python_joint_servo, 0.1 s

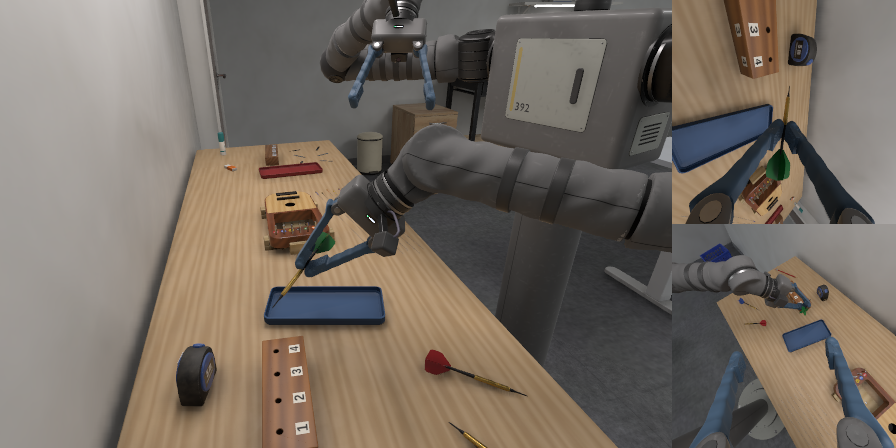R joints 81 51 -50 140 -127 101 10, 420 -94 363, 46 48 -75, 72 -69 0, 124. L joints 69 33 -76 99 -143 62 -74, 653 14 147, 53 -47 -70, 57 -41 71, 3. Camera 882 509 478, -44 -78 -43, -87 50 -2
right.servo_j([1.420, 0.892, -0.876, 2.447, -2.216, 1.766, 0.174])
right.gripper.move(0.124)
left.servo_j([1.200, 0.576, -1.331, 1.731, -2.503, 1.077, -1.298])
left.gripper.move(0.003)

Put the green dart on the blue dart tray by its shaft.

left.servo_j([1.275, 0.561, -1.463, 1.763, -2.523, 1.067, -1.539])
left.gripper.move(0.000)
